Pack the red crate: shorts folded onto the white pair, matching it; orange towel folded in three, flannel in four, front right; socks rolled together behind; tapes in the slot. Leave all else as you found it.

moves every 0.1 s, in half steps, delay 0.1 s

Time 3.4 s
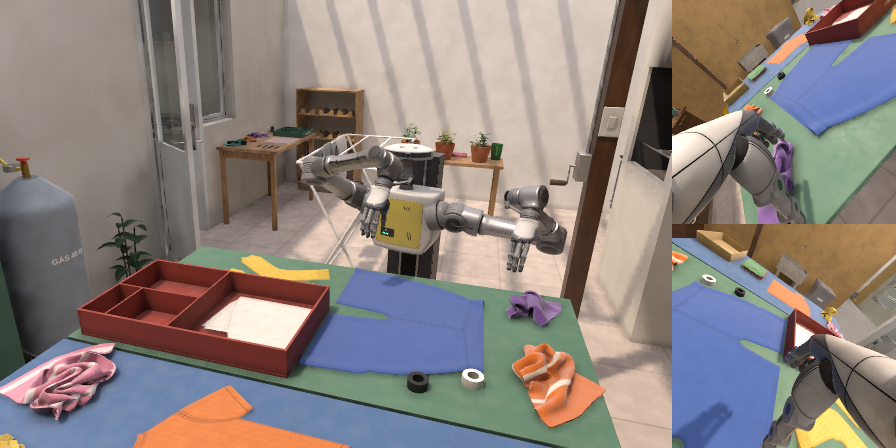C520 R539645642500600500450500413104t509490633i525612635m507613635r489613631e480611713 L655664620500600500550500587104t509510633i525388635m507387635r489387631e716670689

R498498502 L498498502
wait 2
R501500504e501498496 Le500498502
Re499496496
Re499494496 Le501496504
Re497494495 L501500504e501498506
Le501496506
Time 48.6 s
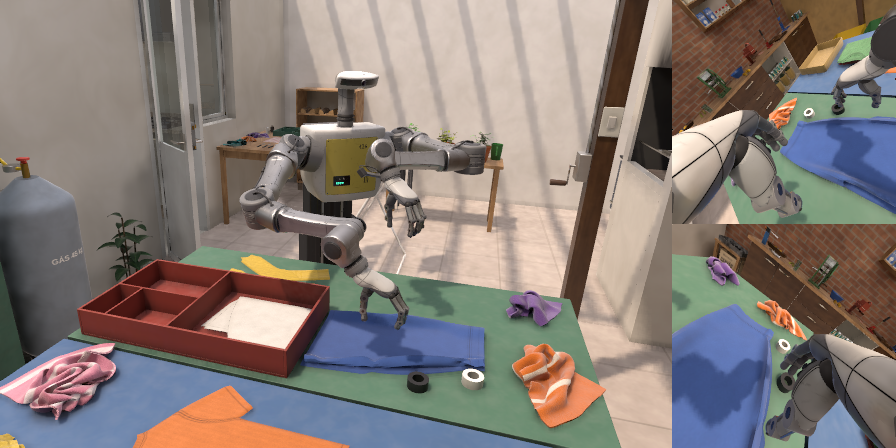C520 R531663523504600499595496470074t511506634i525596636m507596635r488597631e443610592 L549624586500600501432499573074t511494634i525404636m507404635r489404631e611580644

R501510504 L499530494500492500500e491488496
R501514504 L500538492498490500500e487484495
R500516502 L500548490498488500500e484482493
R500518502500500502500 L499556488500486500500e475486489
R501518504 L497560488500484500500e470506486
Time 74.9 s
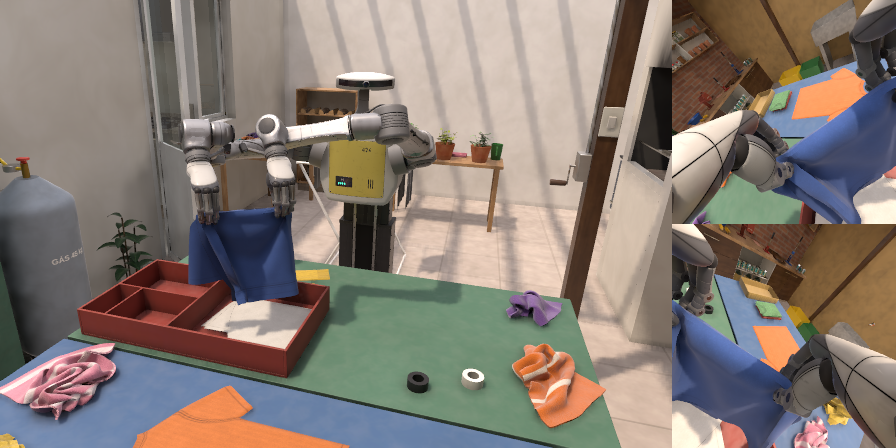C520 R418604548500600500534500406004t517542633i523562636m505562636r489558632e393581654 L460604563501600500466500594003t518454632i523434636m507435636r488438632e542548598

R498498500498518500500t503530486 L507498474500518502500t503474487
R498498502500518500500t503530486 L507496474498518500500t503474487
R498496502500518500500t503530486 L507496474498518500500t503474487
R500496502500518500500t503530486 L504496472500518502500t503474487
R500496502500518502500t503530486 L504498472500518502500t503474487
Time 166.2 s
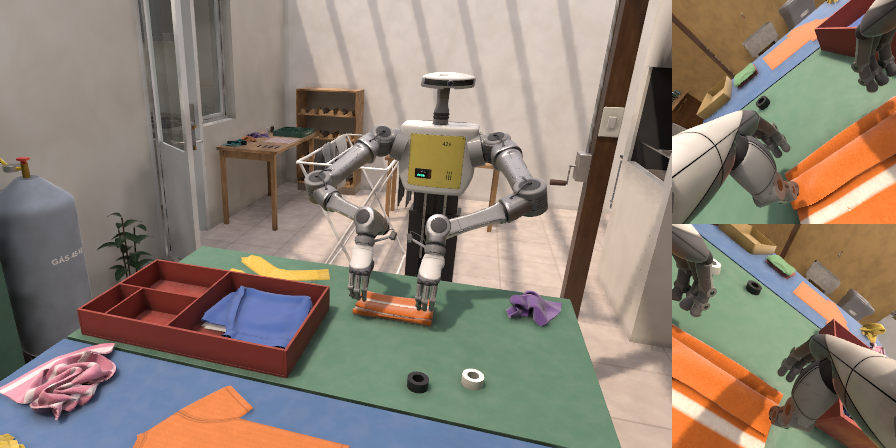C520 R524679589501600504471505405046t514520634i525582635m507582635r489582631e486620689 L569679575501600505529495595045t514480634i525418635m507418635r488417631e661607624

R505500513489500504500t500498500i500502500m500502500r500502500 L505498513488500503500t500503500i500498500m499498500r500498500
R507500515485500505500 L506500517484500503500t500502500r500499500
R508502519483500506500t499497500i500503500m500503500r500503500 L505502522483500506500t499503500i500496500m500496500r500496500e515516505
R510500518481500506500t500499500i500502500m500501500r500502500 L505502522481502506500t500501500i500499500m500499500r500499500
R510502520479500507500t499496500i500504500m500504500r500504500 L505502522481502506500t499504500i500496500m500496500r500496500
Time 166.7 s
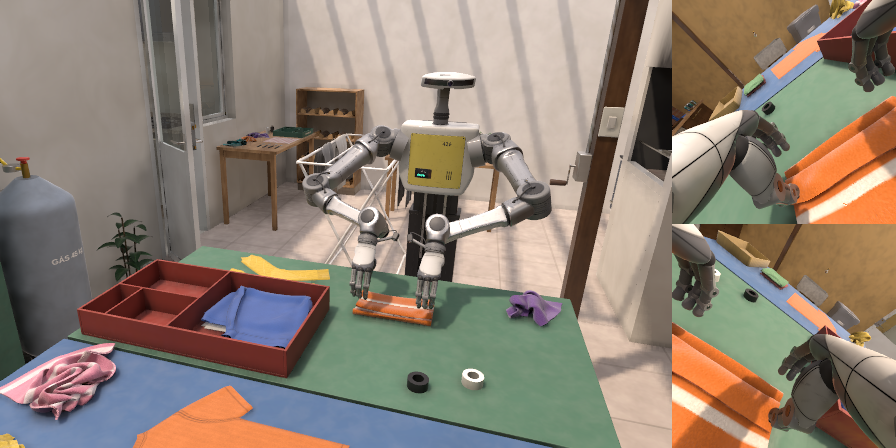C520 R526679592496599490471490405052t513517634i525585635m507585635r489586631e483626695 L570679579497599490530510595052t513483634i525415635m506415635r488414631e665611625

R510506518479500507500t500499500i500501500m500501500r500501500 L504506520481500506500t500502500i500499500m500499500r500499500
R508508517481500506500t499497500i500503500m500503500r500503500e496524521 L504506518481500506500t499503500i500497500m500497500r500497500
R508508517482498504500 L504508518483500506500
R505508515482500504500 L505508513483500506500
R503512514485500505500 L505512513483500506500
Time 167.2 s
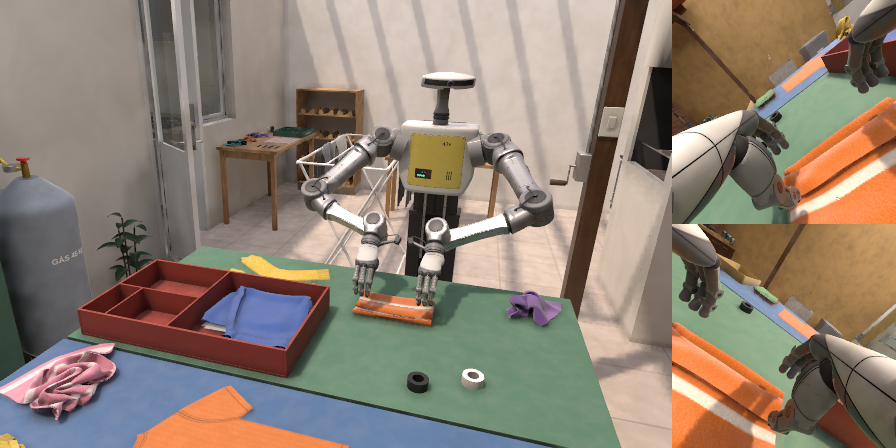C520 R527681596492596473472471408059t513514634i525589635m507588635r489589631e482633702 L571681582492596473529528592059t512486634i525412635m506412635r488411631e669619627

R504518511485500505500 L505518513485500505500
R504522511485500505500 L504524511487500505500e500526510
R504524509488500503500 L504524509489500504500
R502522508490500502500 L504522507491500504500
R503516505492500502500 L501516506492500502500
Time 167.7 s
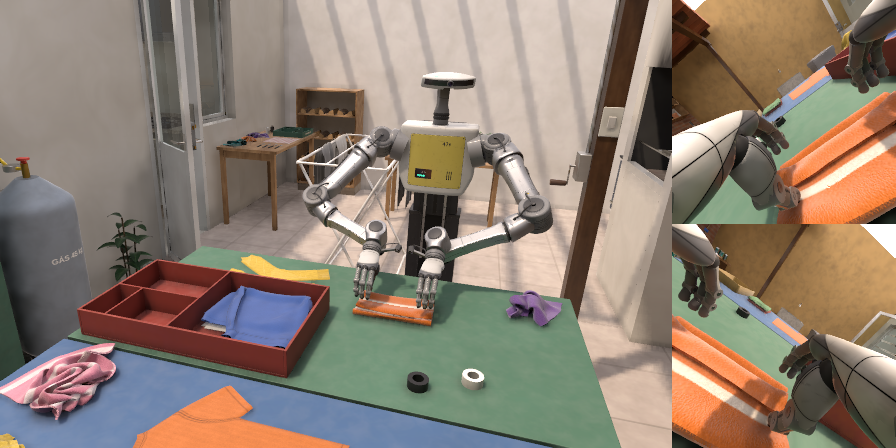C520 R528687598488592462473460413059t513513634i525589635m507588635r489589631e484640707 L572687584488592462527540588059t512487634i525412635m506412635r488411631e670626630

R503512505494500501500 L501512506494500501500
R501506504
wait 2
Rt500499500 Lt500501500
hold
Lt500502499
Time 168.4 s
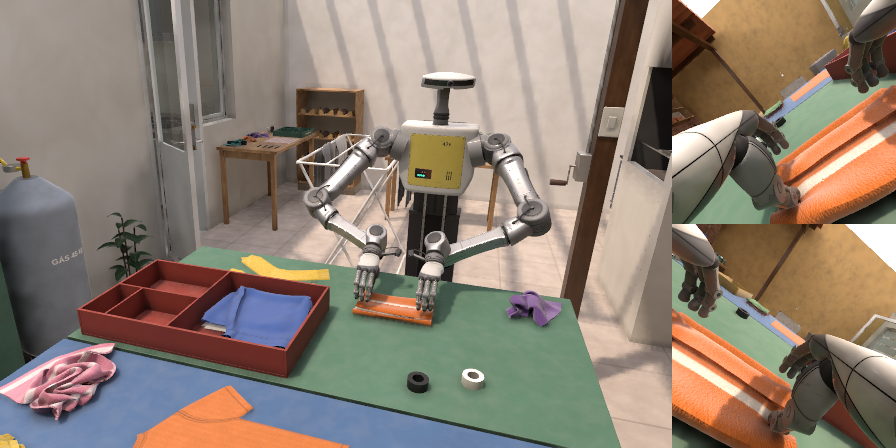C520 R528688598488591459473458414058t513514634i525589635m507588635r489589631e484642708 L571688585488591460527542587058t513486634i525412635m506412635r488411631e670627631

Rt500498500 L500498500
Lt500502500
L500500500
Rt500498501
hold
L502498502
R500498500 L502498500
R499498496t500498500 L499498496
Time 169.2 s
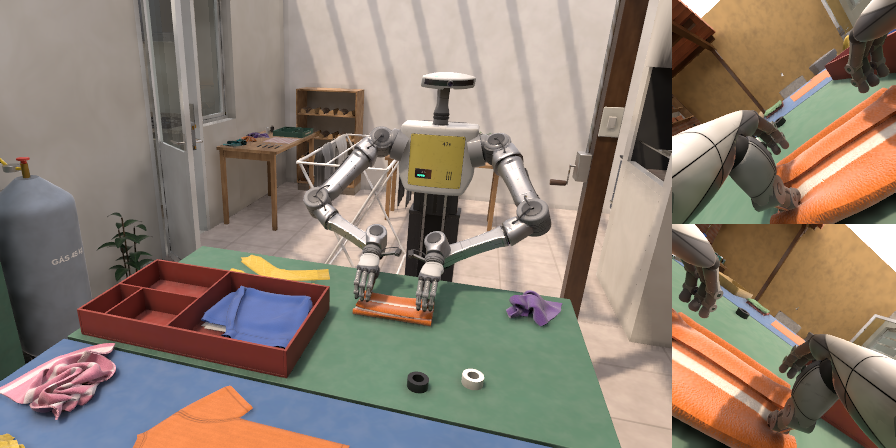C520 R528688598488591459473458414059t512514635i525589635m507588635r489589631e484642708 L571688585488591460527542587060t512487634i525412635m506412635r488411631e669627631

R498500492 L498498492
R497500488t500498499 L498500490
R497498484 L497500486
R496498480 L496498482t500499500
R493498479t500501500e506490482 L494498481498500502500e487494497
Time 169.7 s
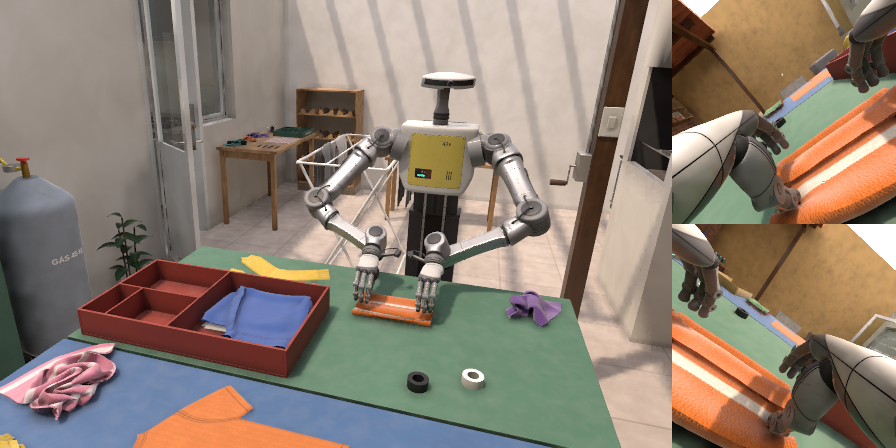C520 R527688595488591460473458413061t512511634i525589635m507588635r489589631e486642706 L571688581488591460527542587060t512488634i525412635m506412635r488411631e668627631

R493498479 L494498481
R494498481 L496498480
R494498481t500501500 L494498481
R494496481 L493496479
R495496478 L493496479t500499501
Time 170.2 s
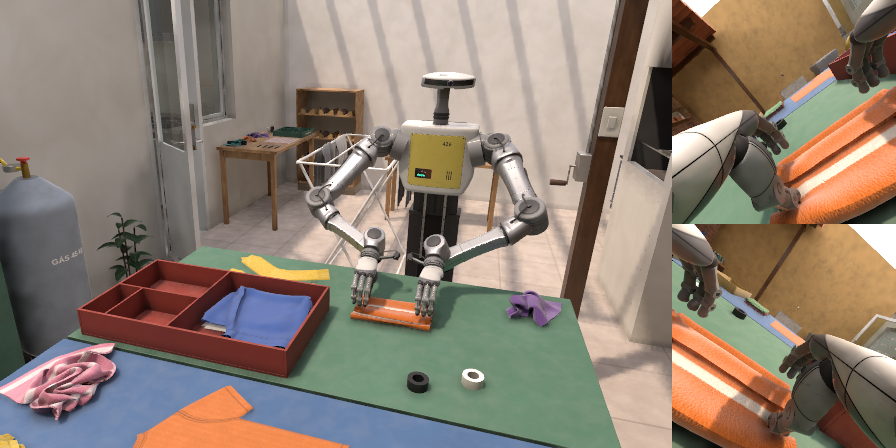C520 R525688589487591460473458413060t512512634i525589635m507588635r489589631e487640703 L569688576487591460527542587060t512487634i525412635m506412635r488411631e666626630

R495494478 L494494481
R494494481t500501500 L496494480
R494492481 L496494480
R494492481 L496492480
R496492480 L494490481t500500499e485490495
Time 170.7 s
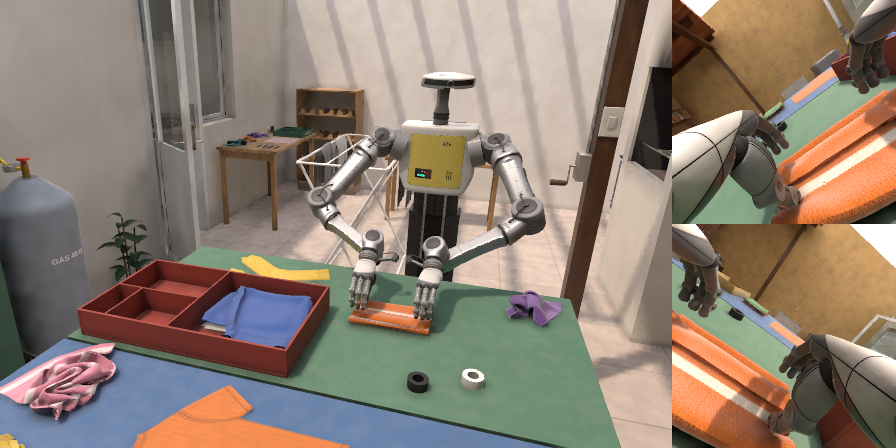C520 R523687583488591459473458413060t512513634i525589635m507588635r489589631e489639699 L567687570487591460527542587059t512487635i525412635m506412635r488411631e663625630

R496490482 L494490483
R496488482e506486482 L494488483
R494486483 L495486485
R495486487 L497486484
R497488488 L497488488
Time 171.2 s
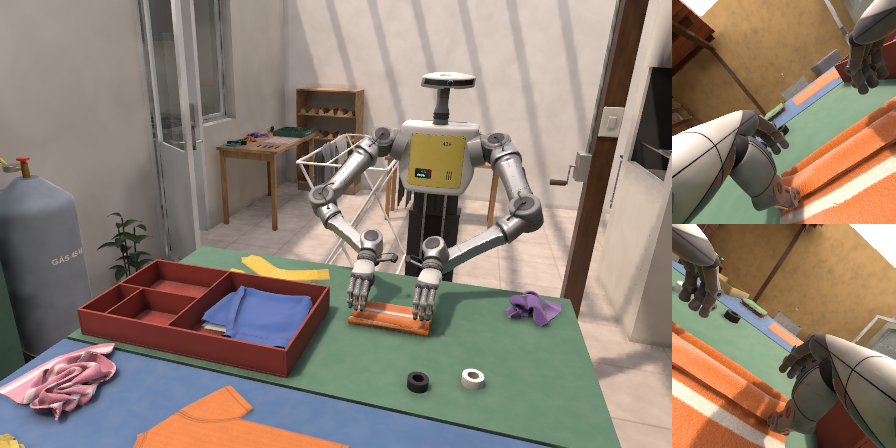C520 R522685578488591459473458413059t512513634i525589635m507588635r489589631e490636696 L565685565487591460527542587059t513487634i525412635m506412635r488411631e661623629

R498488490 L498488490
R498488492 L498490492
hold
hold
hold
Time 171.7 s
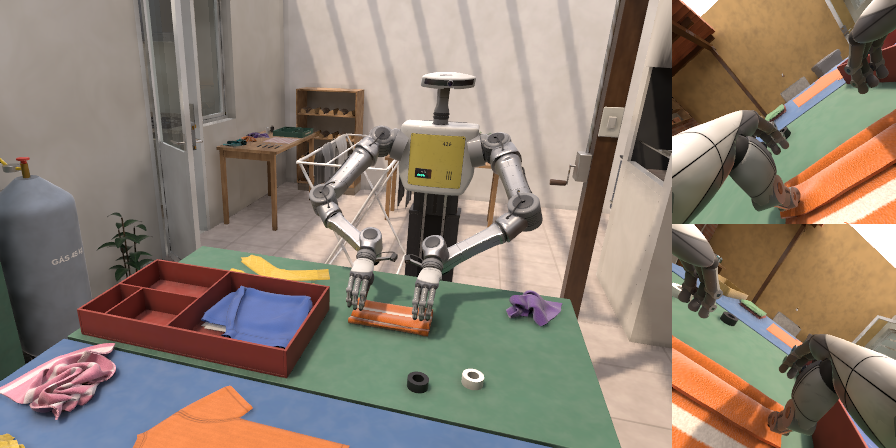C520 R521683575488591459473457414059t512513634i525589635m507588635r489589631e490635694 L564683562487590459527543586059t513487634i525412635m506412635r488411631e660622628

R500498502
Rt500502500i500498500m500498500r500498500 L502496502t500499500i500502500m500501500r500501500
R501496504t500504500m500499500 L503496503t500496500
R502492508498500502500t500501500m500499500r500499500 L506494507498500500500t500499500i500501500
R501490514t500503500i500496500m500496500r500496500 L508492510496500501500t501497500i500503500m500504500r500504500
R501490516496500501500t500507500i499496500m500497500r500494500 L509490512496500501500t500493500i500504500m500502500r500506500
R502492518494500501500t500501500i500499500m500499500r500499500 L508490517496500501500t500499500i500501500r500501500
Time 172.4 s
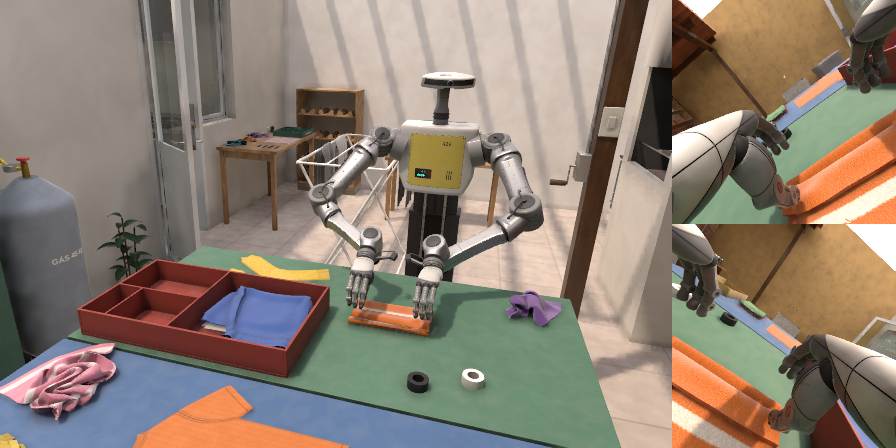C520 R521682577487590459474456414053t513516634i525585635m507585635r489586631e489635696 L566682563487590458526544586053t513484634i525415635m506414635r488414631e662622628

R503494522495498503500t500502500i500497500m500497500r500498500 L508494519494500501500t500498500i500503500m500502500r500502500
R505496523495498503500t500506499i500495499 L511498522494500501500t500496500i500503500m500501500r500502500e509506502
R507500525494500501500t501518497i499490499m500494499 L511502524494500501500t501484498i499509499m500504500e507506503
R509504523t500500501i500500501m500499500r500499500 L507504523494500501500t500499500i500501500m500502500
R507508521496500501500t499494501i500503501 L507506521t499504500m500502500
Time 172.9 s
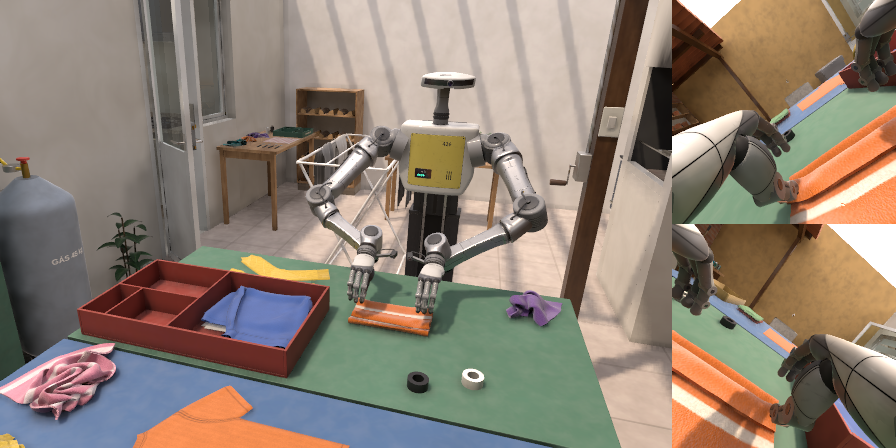C520 R522681582486587454475451416033t515529632i524577635m507580635r489583632e487638701 L568681568486587453526549583036t515472633i525422635m506417635r488418631e665623629

R505510513 L503510514498500500500
R503512505 L503512505
R502516502e505504495 L500516502
R500518502 L500518502
R498516502 L502518502
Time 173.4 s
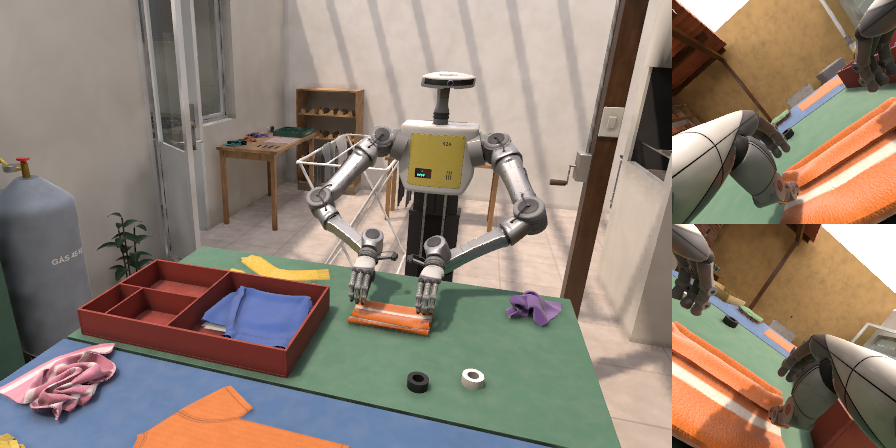C520 R523685584485587452475450417045t514520634i525581636m507581635r489582632e487641702 L568685571486587452526550583044t514479634i525419635m506418635r488418631e665627630

R500516502 L502516502
R502512502 L500512502
R500508502 L500510502
R500504502
hold
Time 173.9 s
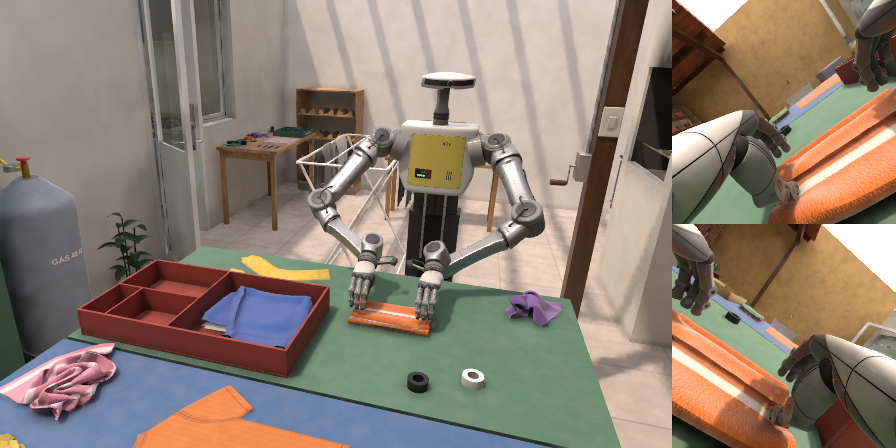C520 R523689585485587453475450417044t514521634i525581636m507581635r489582632e489642703 L568689570486587452526550583044t514479634i525419635m506418635r488418631e665629631

hold
Lt500502501
Rt500501501i500498500m500498500r500498500 Lt500500501i500502500m500501500r500502500
R500500502t500503500i500497500m500499500r500495500 L501500504502500500500t500499500i500501500m501500500r500504500
R501502504502500500500t501509499i500494499m500497499r500493500 L503502503t501492499i500505500m500502500r500506500e495494497
R503502503504500499500t500502500i500497500m500497500r500498500 L503502503502500500500t500498500i500502500m500502500r500502500
R503500503504500499500t500503500i500497500m500499500r500497500 L501502504504500499500t500498500i500504500m500504500r500503500
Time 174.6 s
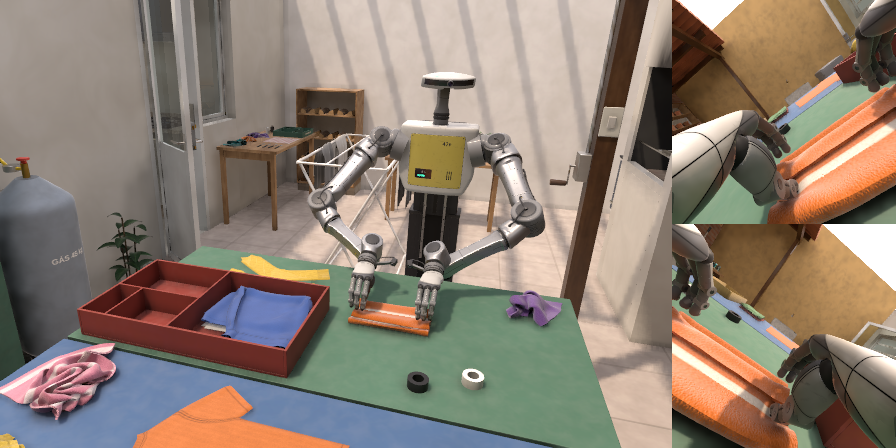C520 R523690585486587454475452416034t515527634i525577635m507579635r489576632e489642703 L568689571486587453526549583037t515474634i525422635m507420635r489423631e665628631

R503500503t500510498i500493499m500496500r500496500 L501500504504500499500i500503500m500504500
R501500506502500500500t500500501i500497500m500498500r500497500 L503500505504500499500t500498500i500504500m500504500r500504500
R501500506504500499500t500499501i500498500m500496500r500498500 L503500505504500499500i500503500m500504500
R501500504504500499500t499500500i500499500m500499500r500497500 L501500504m500501500r500504500
R503502503504500499500t501513497i499492498m500496499r500495500 L501502504504500499500t501489497i499508498m500503499r500504500
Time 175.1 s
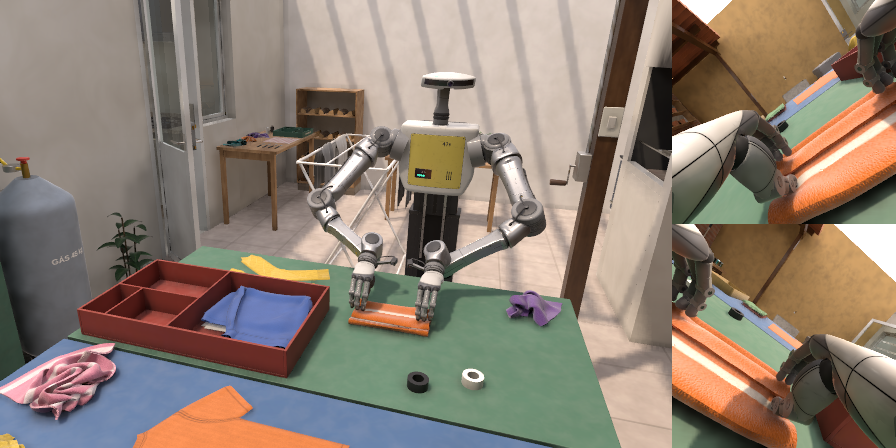C520 R523690586486589457475454415026t515531634i525572635m507574635r489573632e488642703 L569690572487589457526545585028t515470633i525427635m507426635r489427631e665627631

R503502505504500499500t500500501i500498500m500498500r500497500 L503502505t500501501i500503500m500502500
R501500506504500499500t500499502i501498501m500496501r500498500 L503500505504500499500t500500501i500503500m500504500r500503500
R501500504t499497502i501499501m500497501r500497500 Lt500502502i500502501m500503501r500503500
R503500503504500499500t500500501i500497500m500495500 L501500504504500499500t500499501m500504501r500503500
R503502505t500502500i500496500m500494500r500496500 L501502506t500498500i500504500m500504500r500504500
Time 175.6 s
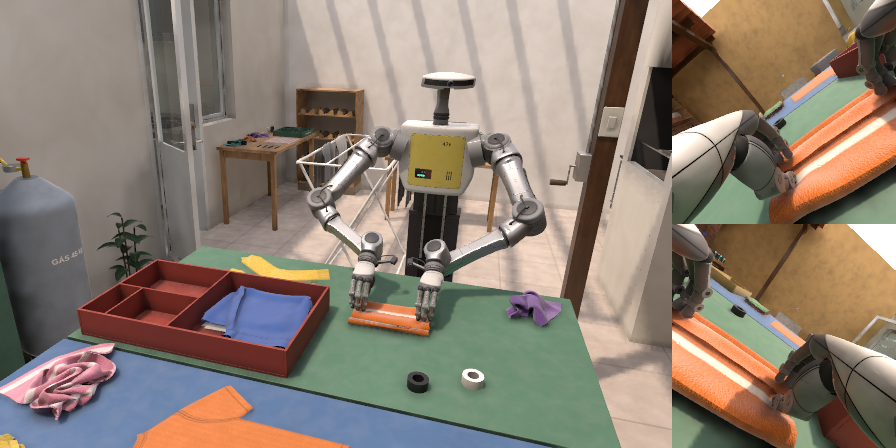C520 R523691587487590459474457413016t516536634i525567635m507570636r489567632e488641702 L569691573487591459527542586018t516466634i525433635m507430635r489432631e665627630

R501500506504500499500m500495500 L503500505504500499500t500498501i500504500m500505500
R501502506504500499500t501507498i499497499m500498499r500495500 L503502503t500496499i500503499m500502499r500504500
R501500506504500499500t502517494i498491497m500496498r500495500 L503500503503500497500t501484495i499510497m500505498r500504500
R503502505t503526489i498486494m500493497 L501502506t503472488i498516494m500509497r500505500
R503500503504500499500t502525488i498486494m499492497 L501500504504500499500t503474488i498515494m499509497
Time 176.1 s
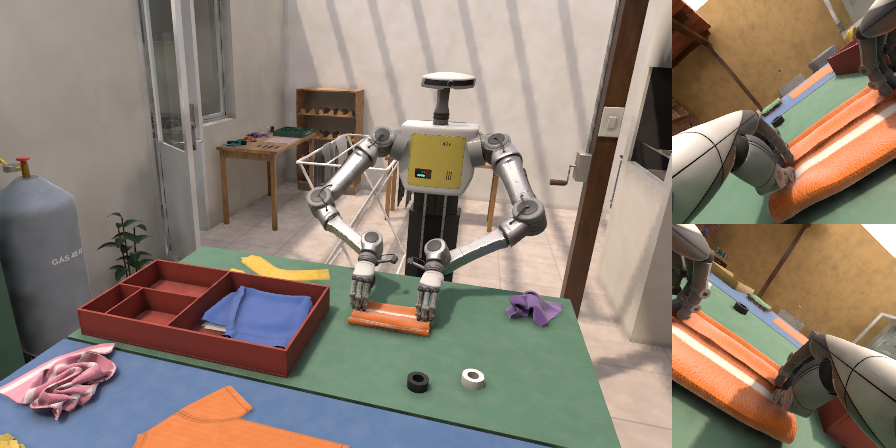C520 R523692588488592463474461412000t519549631i524560634m507563634r489561632e487640702 L569691574489592463528539588000t518453631i524442634m507437634r489438632e665626630

R503500503t502520489i498486494 L501500506t501480490i498513494m499506498
Rt501519490i498485494r500499500 Lt501481490i497515493m500504498r500502500
R501498504t498489505i501501501m501502503r500496500 Lt498511505i500498501m501496503r500502500
Rt498492505i501498501m501501503r500494500 Lt498508505i500501501m501499503r500505500
Rt499494504i500497501m501499502r500494500 Lt499505504m500500503r500506500
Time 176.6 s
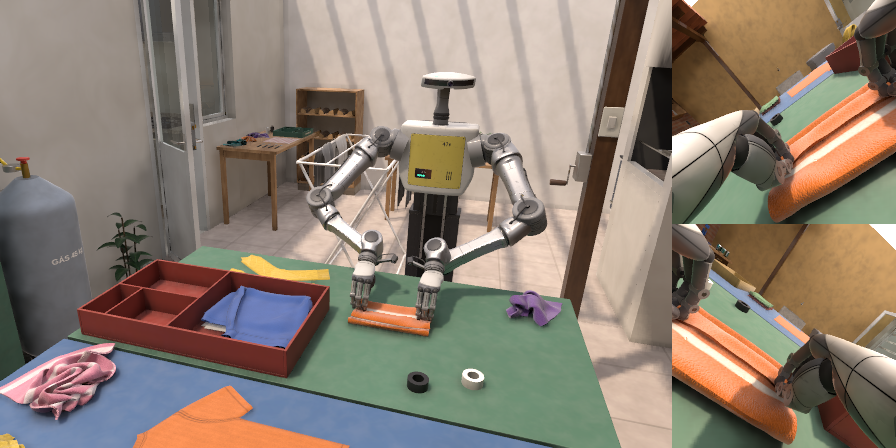C520 R524692588488593464474462411000t518549632i525561635m506559634r489557632e487640702 L569692574489593464528538588000t518453632i524440635m506441634r489443632e665626630

Rt500501501i500496500m500496500r500495500 Lt500499502i500503501m500503501r500505500
Rt500502501i500494500m500495500 Lt500497500i500504500m500505500
Rt500503500i500494499m500495500 Lt501496500i500506500m500505500
R500498502i500493499m500495500 L500498502i500507499m500505500
R500494502502500500500t501512496i498491497m499496498 L500494502502500500500t501494499i499505499m500502499
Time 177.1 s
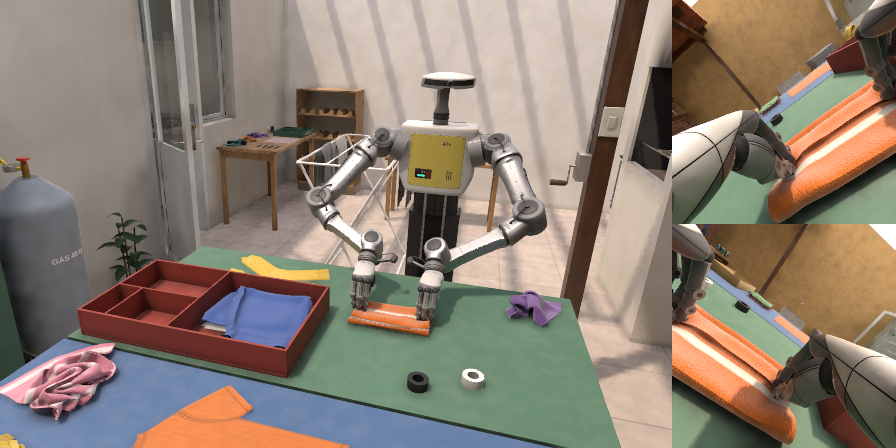C520 R524692588488593464474462411000t518546635i526557636m507555636r489551632e487640702 L569692575489593464528538588000t518454635i525443636m507445636r489448632e665626630

R500492502504500499500t503525490i496485494m499493496 L502492502504500499500t502481492i497512495m499507496
R502488502504500499500t505536482i494479490m499490494 L502490502504500499500t504468485i495518492m499510494
R502486502506500499500t504534482 L500486502506500499500t505464482i495521490m499512494
R500482502508500498500t504532483 L500482502507500496500t504466483
R500482502507500496500t504531484 L500482502507500496500t504467483m498510495
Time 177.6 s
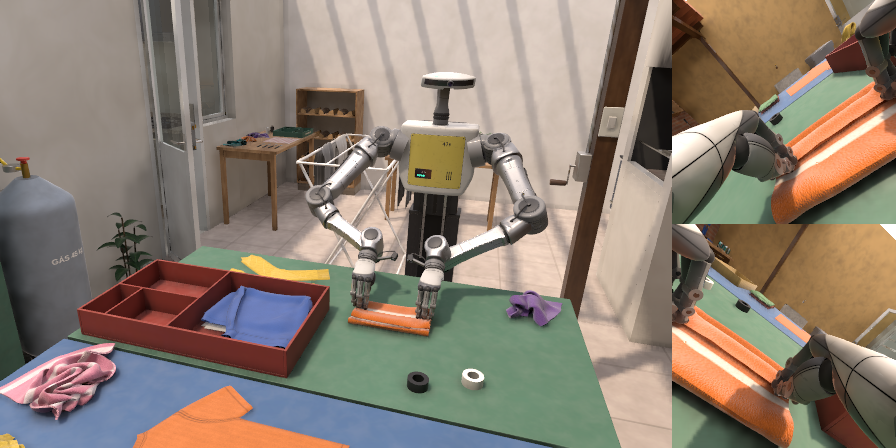C520 R524690589489594468473466410000t519552634i526557637m506549633r489551632e486637701 L569689575490594468528534590000t519450634i526444636m508448635r489448632e666623629

R502480502505500497500t504530484 L500482502508500498500t504467483i494522490
R502480502506502499500t504530484 L500480502508500498500t504468483
R500482502508502498500t499494501i498497499m500506502r500504500 L503482503508500498500t499507501i499504498m501491503r500496500
R502482502507500496500 L503482503506500499500
R502480502507500496500 L500482502505500497500t499506501
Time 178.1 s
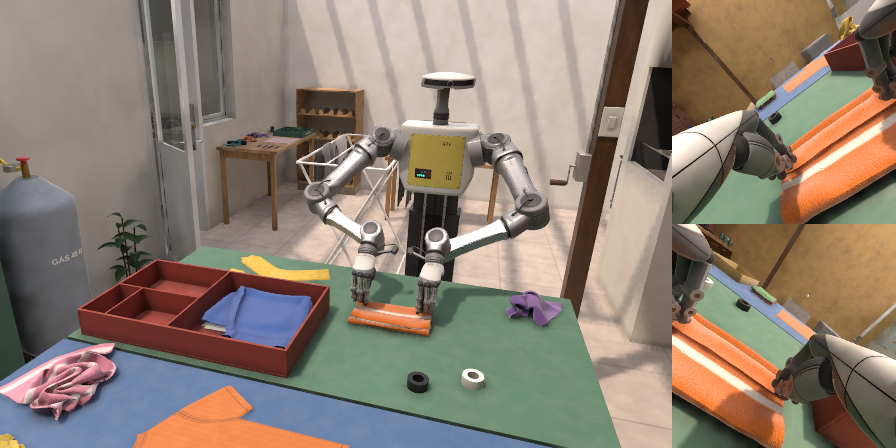C520 R524686589492596474472473408000t518550634i526558637m506550633r489553632e485633699 L570685575492596475528527592000t518450634i527442637m505452632r489446631e666619627

R500482502508500498500t500502499i499494498m500503502 L500484502507500496500t501493497i497508497m501497501
R500486502506500499500 L500486502
R502488502504500499500t500499500i500497499m500504502 L502488502504500499500t500498499i499505499m500496502
R502490502504500499500t500498500 L500490502504500499500t500502500i499504499m500495503e493486495
R500494502 Li499504499
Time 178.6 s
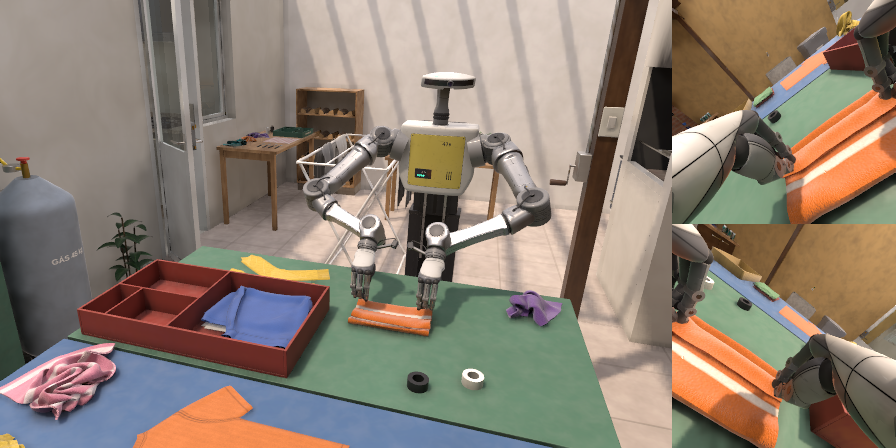C520 R524682589494598479472478407000t518548634i526558637m506551634r489555632e484630697 L570682575493598479529522593000t518451633i526442637m506450633r489444632e666615626

Rt500499500 L500496502
Rt500501499i499496498m500503501 L502498502t500500499m500496502
hold
Ri499497499m500501500
R503498503498500500500 L501500504
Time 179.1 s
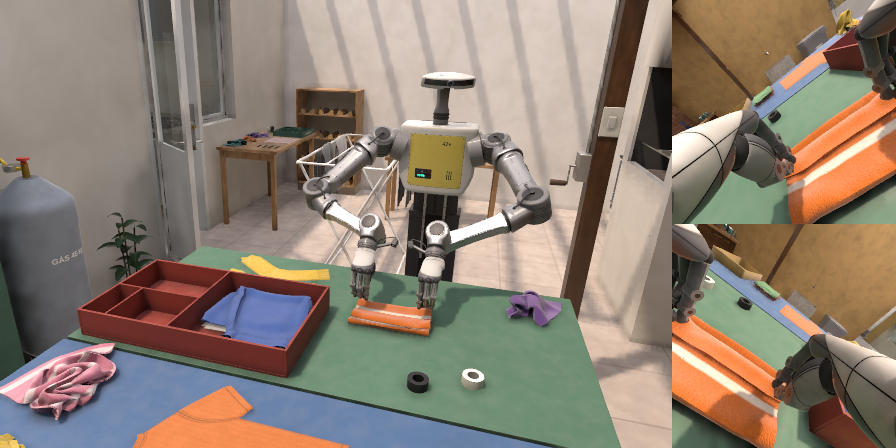C520 R524682589494598480471479406000t518547633i526557636m506554635r489555632e484629697 L570682575494598480529521593000t518452633i526442637m506450633r489444632e666615626

R503500505496500501500 L501502506496498501500m500495502
R504504507494500501500t500501499i499498499r500501500 L502504510494498501500t500501500i500502499m500494502
R506506509492500502500t500498500i499500500m500502501r500502500 L503506512492500502500t499503501i500500499m500493503r500499500
R508508510490500502500t499493501i500506501m501506501r500506500e502514508 L501508512491500504500t499508501i501492501m500491502r500495500
R507510513491500504500t499495501i500503500m501504501r500503500 L501510514491500504500t499506501i500497500m500496501r500497500
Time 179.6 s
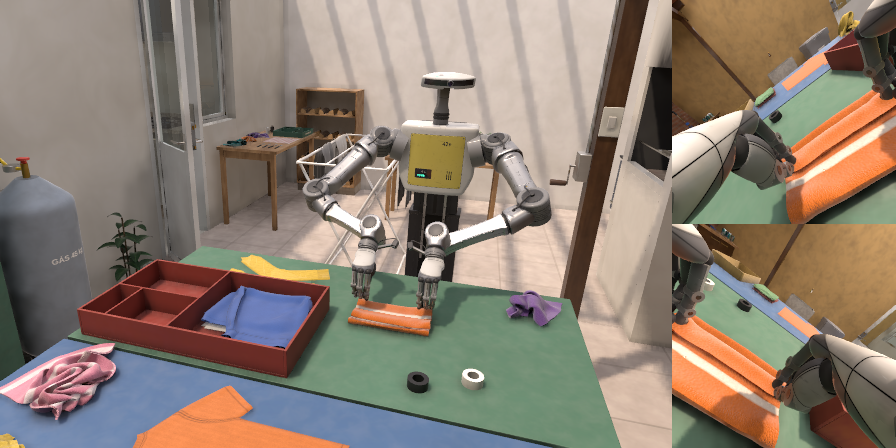C520 R525683590493597475472474408000t518545633i526557636m506555635r489557632e484632699 L570683577493597476528525593000t518455633i526443636m506444635r489444632e666618627

R506512511491500504500t499494500i500505499m501505500r500505500 L503512512492500502500t499506500i500496500m500495500r500495500
R506512509492500502500t499497500i500502499m500503500 L502512510492500502500i499499499
R504514507 L502512508t500502500
R503512503498500500500 L501514504
R502512502 L500512502t500500501
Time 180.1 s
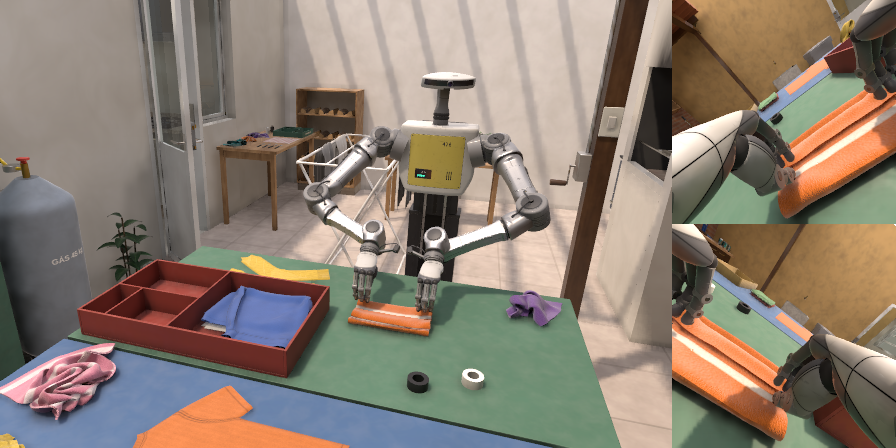C520 R526687592491595470472468409007t517539634i526562635m507561635r489563632e485636702 L570687579491595470528531591008t517462634i525437636m506438636r489438632e666623629

R502514502t500501500i499499500 L502512502i500501500
R500514502 L502512502t500499501m501501500
R500514502 L502514502t500499500e492506502
R500512502 L500514502e492504502
R500510502 L500512502
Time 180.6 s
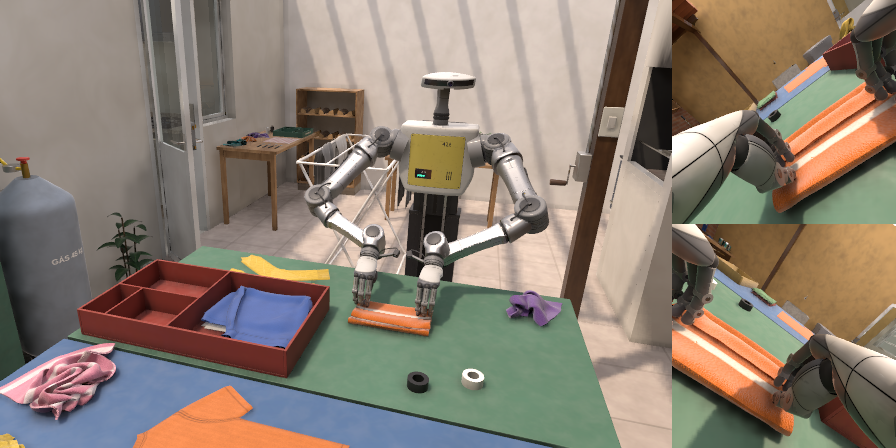C520 R526691592491595469472468409006t517539634i525561635m506561635r489563632e486639702 L570691579491595470527531591007t517461635i525438636m507438636r489438632e666624629

R502508502 L500508502
R502506502t500500501 L500506502
Rt500499501
R500504500 L502504500
hold
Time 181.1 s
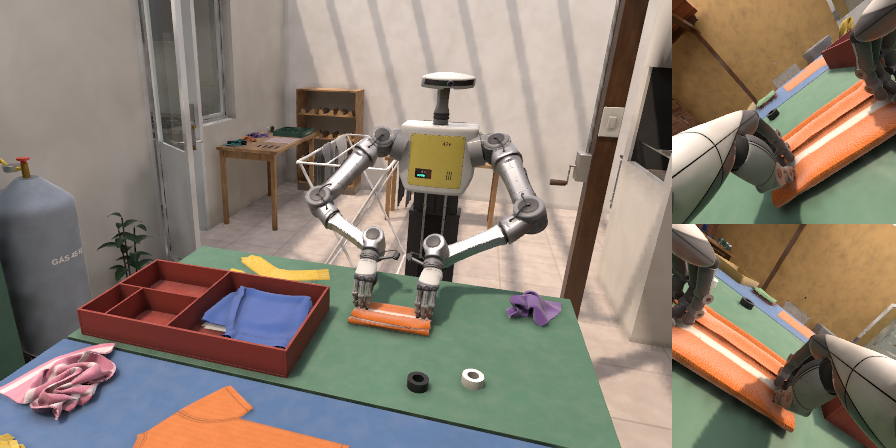C520 R526692592491595469472468409004t517541634i525561635m507561635r489563632e487639702 L570692579491595470528531591005t517460634i525438636m507438636r489438632e665625630

hold
R500504498506500499500t499497501 L500506498504500499500t500503501m500499500r500499500
R499506494512500497500t499496501i500502500m500502500r500501500 L499506494510500498500t499504501i499498500m500498500r500498500
R498506492512500497500t499492501i500504500m500504500r500504500 L499506494512500497500t499507501i499496500m500496500r500496500
R499506494511500496500t499494500i500501500m500501500r500501500 L499506494510500498500t499506501i500499500m500499500r500499500
R497506495509500496500t499491500i500503500m500504500r500503500 L498506492507500496500t498509501i500497500m500496500r500497500
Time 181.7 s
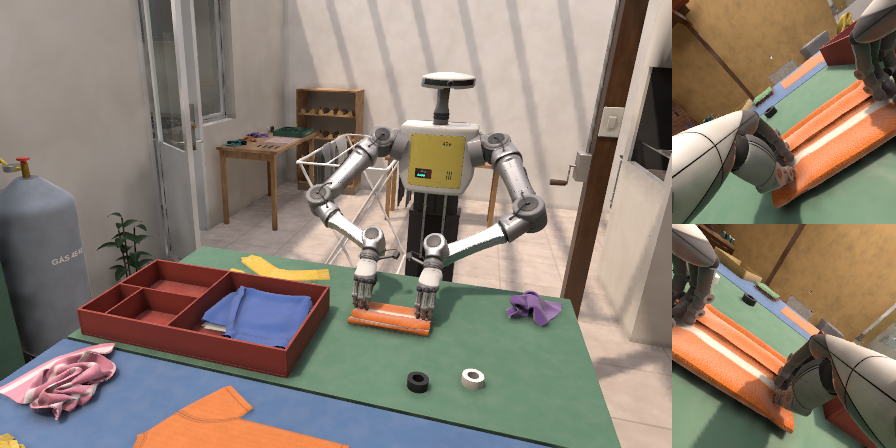C520 R526692591493597476472475407008t517539634i525564635m506563635r489565632e487637699 L569692578492597476528525593008t517461634i524436636m507436635r489435632e664623629

R497504495508500498500t499492501i500501500r500501500 L498506492507500496500i500499500m500498500r500499500
R499504494508500498500t498489501i500505500m500507501r500504500 L501506494508500498500t498511501i500495500m500493500r500496500
R499506496506500499500i500503500r500502500 L501506494506500499500t499508501i500498500m500496500r500499500
R497504497506500499500t498487501i500506500m500508500r500505500e503490487 L501506494505500497500t498511500i500495500m500493500r500496500
R497504497t498489501i500503500m500506500r500502500e503488487 L501506496t498510501i500497500
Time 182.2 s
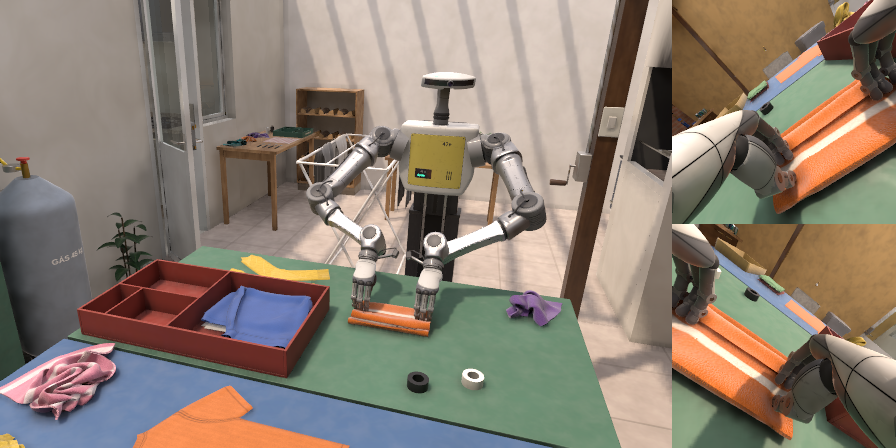C520 R526693590495598482471482406018t516534633i525567635m506569635r489568632e487634696 L569692577494598482529519594019t516467634i525433635m507431635r489432632e662621628

R497506497504500499500t498486501i500506500m500508500r500505500e506494489 L501506496504500499500t498513500i500494500m500495500r500495500
R498504498504502499500t498488501i500504500 L503504495504500499500t498513501
R498504498504500499500t498486501i500505500m500506500r500505500 L503506495t497515501i500493500m499494501r500495500
R500504498504500499500t498486501i500504500m500503500r500504500 L501506496502500500500t498514501i500496500r500496500
R500506498t498486500i500504500m500503500r500504500 L502506498504500499500t498514501i500496500m500496500r500496500
